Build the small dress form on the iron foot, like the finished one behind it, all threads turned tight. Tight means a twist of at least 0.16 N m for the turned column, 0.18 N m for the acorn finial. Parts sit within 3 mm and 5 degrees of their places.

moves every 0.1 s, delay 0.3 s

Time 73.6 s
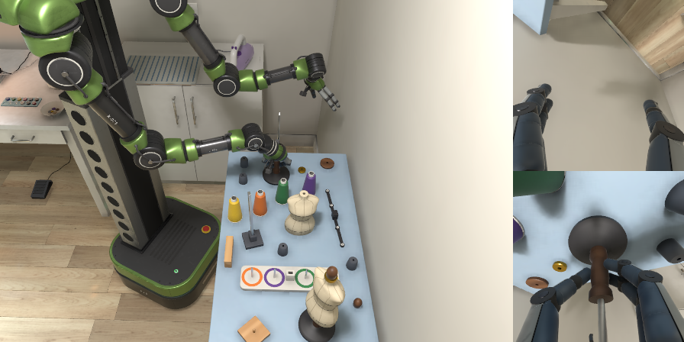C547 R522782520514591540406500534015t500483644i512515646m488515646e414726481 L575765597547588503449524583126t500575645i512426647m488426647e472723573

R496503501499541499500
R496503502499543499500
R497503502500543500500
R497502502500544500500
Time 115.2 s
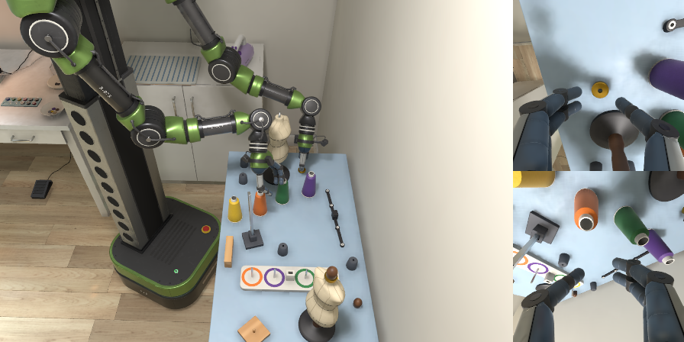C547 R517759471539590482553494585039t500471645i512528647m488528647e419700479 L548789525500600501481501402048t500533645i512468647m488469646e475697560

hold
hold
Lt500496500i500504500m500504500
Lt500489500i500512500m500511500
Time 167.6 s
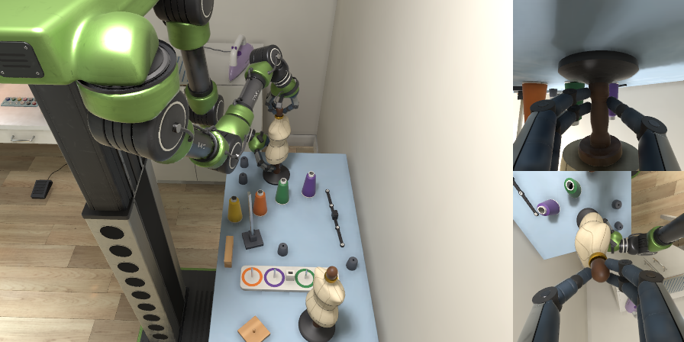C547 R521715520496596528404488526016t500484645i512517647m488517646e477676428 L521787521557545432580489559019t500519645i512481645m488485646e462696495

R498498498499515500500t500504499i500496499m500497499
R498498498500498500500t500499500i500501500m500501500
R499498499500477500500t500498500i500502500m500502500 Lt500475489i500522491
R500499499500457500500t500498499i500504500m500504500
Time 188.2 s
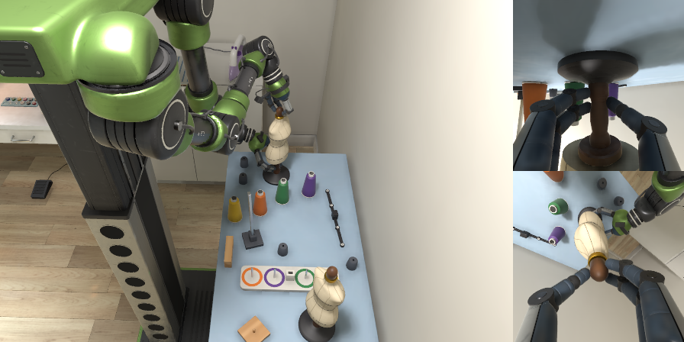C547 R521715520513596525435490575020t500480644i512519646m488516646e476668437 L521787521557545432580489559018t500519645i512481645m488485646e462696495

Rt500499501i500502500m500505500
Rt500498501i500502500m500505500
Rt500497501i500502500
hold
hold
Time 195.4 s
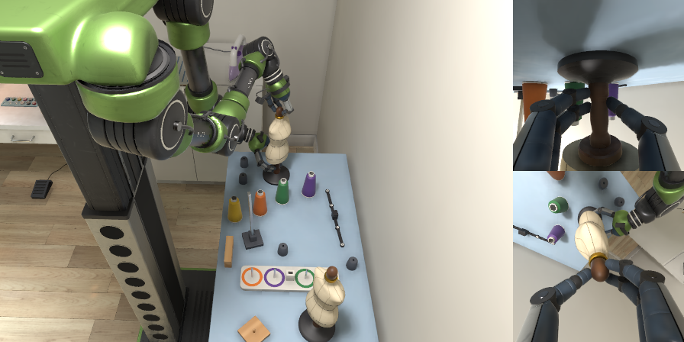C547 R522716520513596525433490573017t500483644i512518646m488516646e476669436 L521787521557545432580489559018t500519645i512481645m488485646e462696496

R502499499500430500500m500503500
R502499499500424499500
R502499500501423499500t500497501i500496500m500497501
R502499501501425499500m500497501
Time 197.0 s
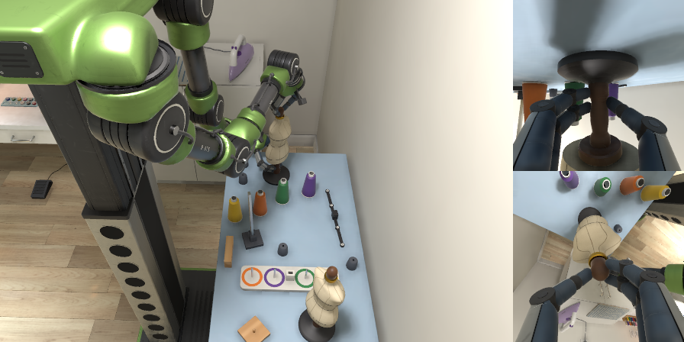C547 R522715521477596517416490447015t500484643i512518646m488514645e482676425 L521787521557545432580489559018t500519645i512481645m488485646e462696496

R498503496499547499500
R497503497500547499500
R497503497500547500500
R497503497499547500500
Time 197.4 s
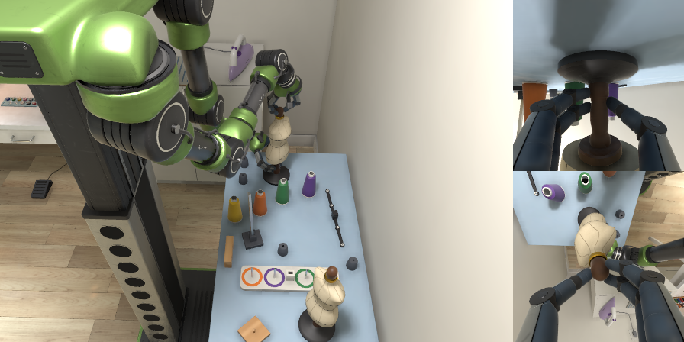C547 R522715520489596526401489496014t500484643i512518646m488514645e478677426 L521787521557545432580489559018t500519645i512481645m488485646e462696496

R496503497499546500500
R496502498499545499500
R496502498499541499500
R497502498499532499500
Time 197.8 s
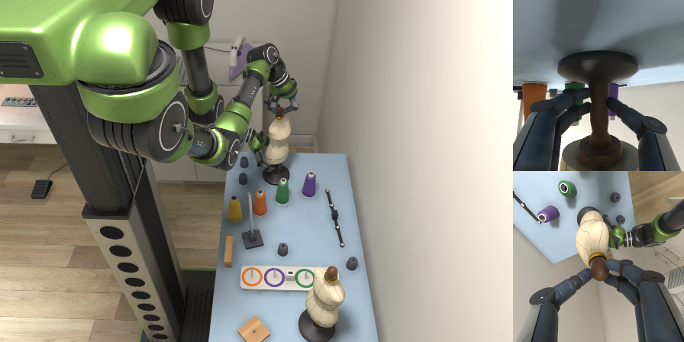C547 R522716520500596529408489537014t500484643i512518646m488513645e477675430 L521787521557545432580489559018t500519645i512481645m488485646e462696496

R497502498499521500500
R498502499500512500500
hold
hold
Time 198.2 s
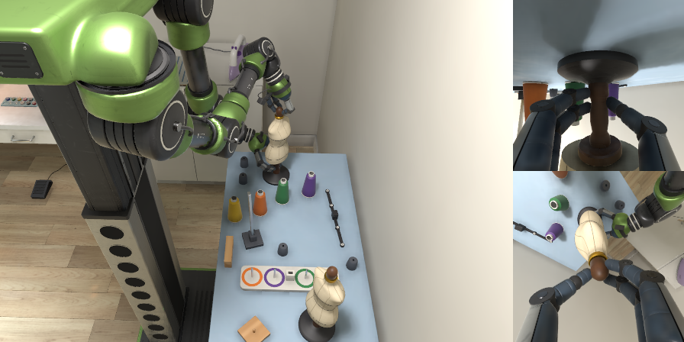C547 R521716520511596526429490570014t500484643i512517646m488513645e476670435 L521787521557545431580489559018t500518645i512481645m488485646e462696496

hold
hold
Rt500511496i500489496m500491496
Rt500499500i500499500m500499500
Rt500499500i500501500m500501500
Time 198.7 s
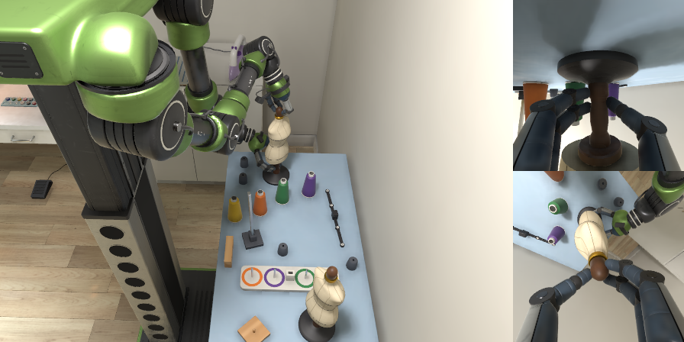C547 R521716520513596525434489574014t500483643i512517646m488512645e476668437 L521787521557545431580489559018t500518645i512481645m488485646e462696496

R498502498t500498500i500503500m500503500
Rt500498500i500503500m500504500
hold
hold
Rt500501500
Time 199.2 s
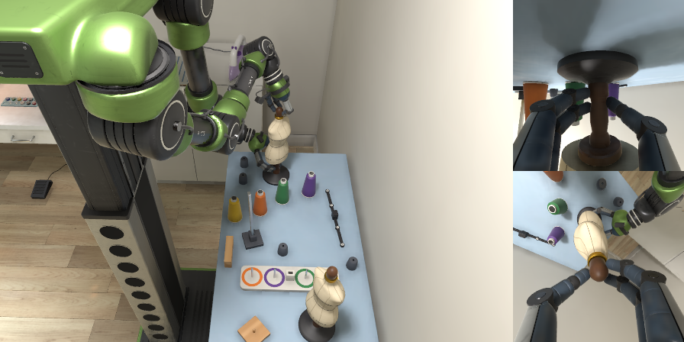C547 R521716520513596525434489575019t500480643i512519646m488514645e476668437 L521787521557545431580489559018t500518645i512481645m488485646e462696496

Rt500502500
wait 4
R499499500t500501499
hold
hold
Rt500502500
R499499499 Lt500475488m500518492
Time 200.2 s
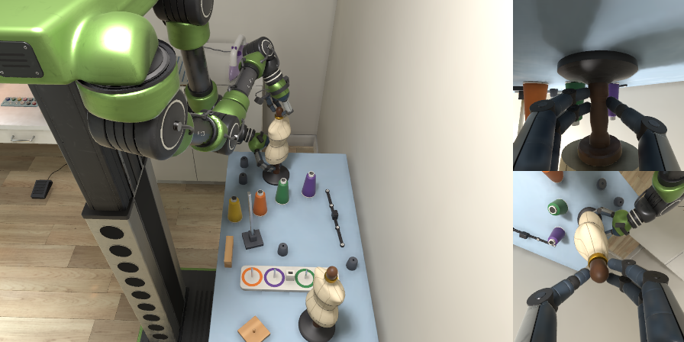C547 R521716520513596525435489575022t500480643i512521646m488517645e476668437 L521787521557545431580489559018t500518645i512481645m488485646e462696496

hold
Rt500502499
R499498499t500498500i500503500m500504500 Lt500481492i500516495m500514495
R499492499t500495501i500504500m500507501 Lt500493498i500506499m500505499
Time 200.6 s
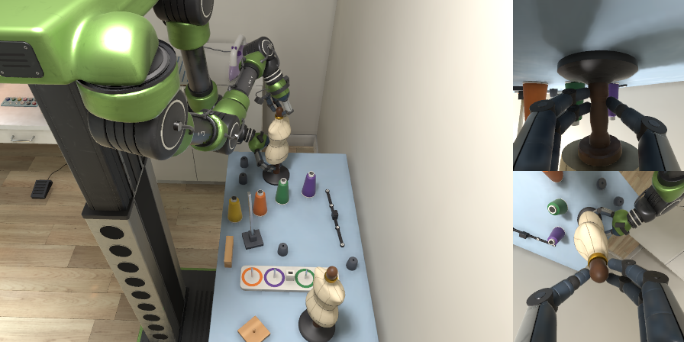C547 R521716520513596525435489575021t500481643i512521646m488517645e476668437 L521787521557545431580489559018t500518645i512481645m488485646e462696496

R499483499t500493502i500504500m500508501 L499499500t500501500i500499500m500499500
R499471499t500494502 L499499500t500502500i500498500m500498500
R500463498 L499499500t500503500i500497500m500497500
R505463495502500503500 L498499500t500504500i500497500m500497500
R513469490504499506500 L497498502t500509500i500491500m500489500
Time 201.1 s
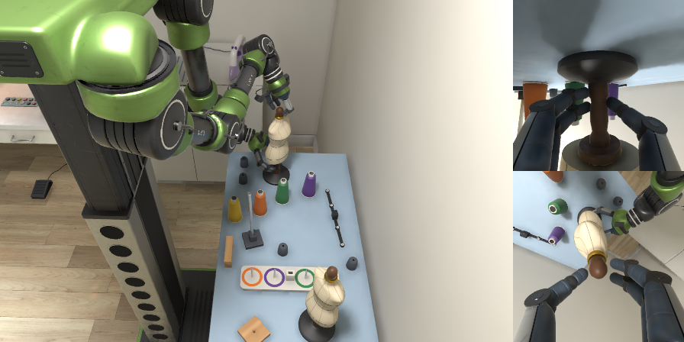C547 R521712520513596525435489575033t500474645i512525646m488525646e476668437 L521787521557545432580489559023t500520645i512478646m488482646e462696496

R529481481507500508500 L493497506t500508500i500493500
R543493472509502510500 L489496511i500496500m500492500
R553502464510504510500 L484494519t500503500
R555506460510505510500 L482491526501500500500
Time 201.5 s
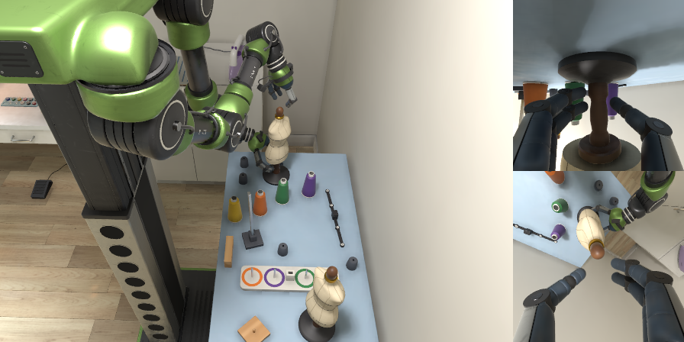C547 R525702518508596528435484574035t500473645i512526646m488526646e480667437 L520787522557545432580488559038t500528645i512471646m488474647e462696496

R553508459510505508500 L485487536502501501500
R548509461509504507500 L489482544503500502500
R539508466508503506500 L484480547501496501500
R530506472507503504500 L474480544498491499500
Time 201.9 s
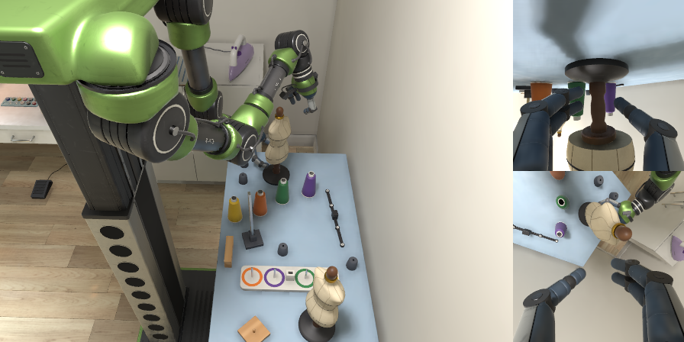C547 R540703509500593536440471575035t500473645i512526646m488526646e487670430 L516785527558545432580488559043t500531645i512470646m488470647e461696499

R519503481 L464480528494489495500
R509501489502501501500 L460480513491489492500
L464481500490491491500
L471484495491494492500
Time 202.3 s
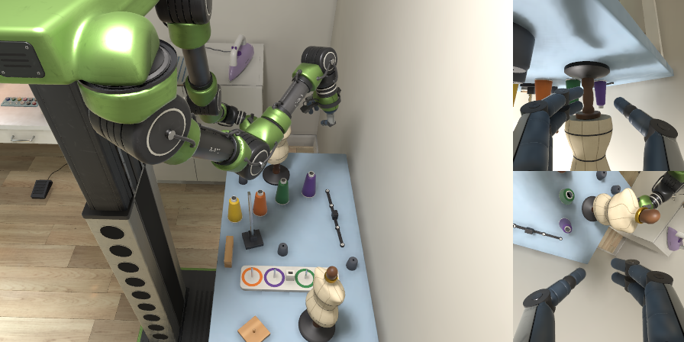C547 R552706499496589545445461574035t500473645i512526646m488526646e493673422 L511780542561546435577488563043t500531645i512470646m488470647e460695505

L482489494
L490494496
hold
hold
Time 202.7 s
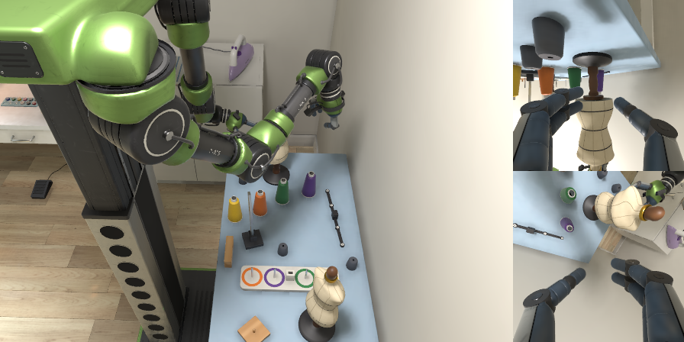C547 R554706497496589545446460574035t500473645i512526646m488526646e495674420 L500774543570534438569489571043t500531645i512470646m488470647e456694506

hold
L499499499
hold
hold
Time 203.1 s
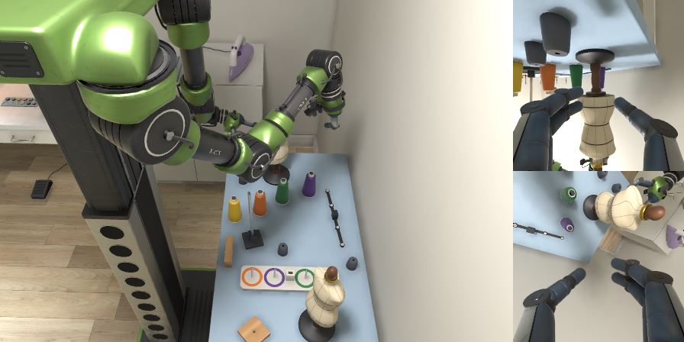C547 R554706498496589545446460574035t500473645i512526646m488526646e495674421 L499773543571532437569489572043t500531645i512470646m488470647e455694506

hold
hold
hold
hold
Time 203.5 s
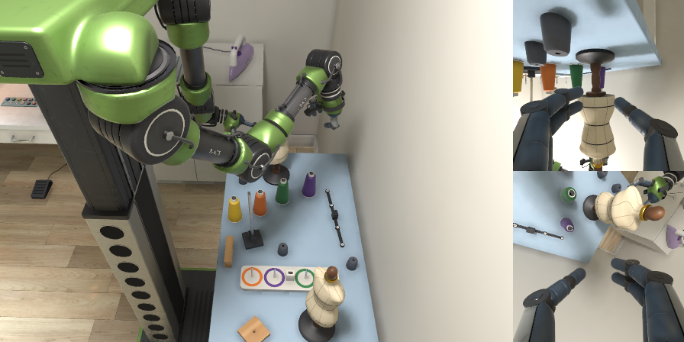C547 R554706498496589545446460574035t500473645i512526646m488526646e495674421 L499773542571532437569489572043t500531645i512470646m488470647e455694506

hold
hold
hold
hold
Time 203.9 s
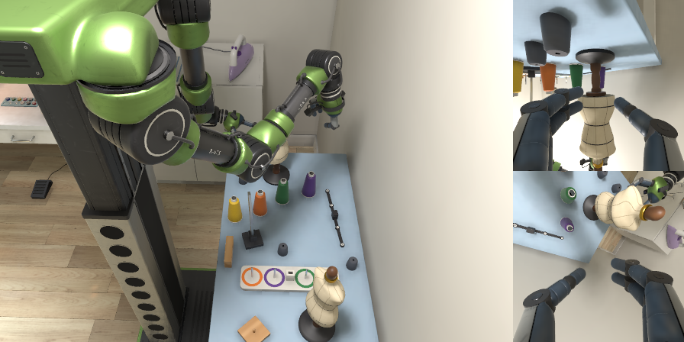C547 R554706498496589545446460574035t500473645i512526646m488526646e495674421 L499773542571532437569489572043t500531645i512470646m488470647e455694506

done
